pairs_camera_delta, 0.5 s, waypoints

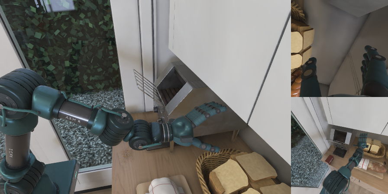R 228 103 528, 100 -7 6, -6 -98 -17, 126, tips 0 -76 145, 35 74 147, 12 74 147, -12 74 147, -35 74 147. Camera 1606, -5 -84 -54

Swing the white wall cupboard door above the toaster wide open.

position x=+69 y=-9 z=-39 rotation rx=+18.5 ry=+15.6 rz=-23.8 thumb thumb_x=+0 thumb_y=+0 thumb_z=+0 index index_x=+0 index_y=+0 index_z=+0 middle middle_x=+0 middle_y=+0 middle_z=+0 ring ring_x=+0 ring_y=+0 ring_z=+0 little little_x=+0 little_y=+0 little_z=+0
